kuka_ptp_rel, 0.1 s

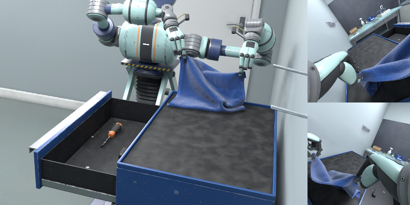R joints 122 -6 -86 92 -111 69 -84, 443 265 356, 15 36 -92, 92 28 26, 0, tips 15 38 123, 17 54 124, 7 45 62, -10 43 55. L joints 129 97 -91 111 89 -82 18, 428 504 314, 13 -5 -99, -99 -4 -13, 0, tips 16 -40 122, 17 -57 124, 7 -45 63, -10 -43 55. Torso joints 322. Camera 1979 574 779, -89 -25 -38, -29 96 6

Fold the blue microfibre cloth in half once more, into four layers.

R: PTP_REL {A1 1.35, A2 -0.35, A3 0.50, A4 -0.62, A5 0.82, A6 0.99, A7 1.26}
L: PTP_REL {A1 0.97, A2 -0.58, A3 1.05, A4 -1.41, A5 0.54, A6 -0.73, A7 -0.97}
SET_torso({t1 1.0})
